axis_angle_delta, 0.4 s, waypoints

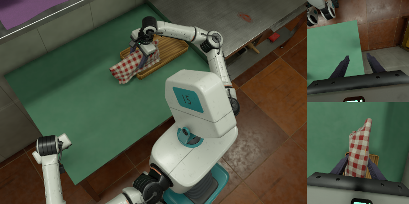R 542 -177 120, 15 12 -98, 98 -15 14, 70. L 425 388 127, 25 -4 -97, 14 99 0, 70. Base. Camera -26 396 1235, 27 -37 -89, -71 -70 7

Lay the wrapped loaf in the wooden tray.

right position: 3.5 -10.9 -0.1; rotation: -0.20 -0.97 0.14 3.7; gripper: 6.8
left position: 0.0 0.0 0.0
base: 0.0 0.0 0.0
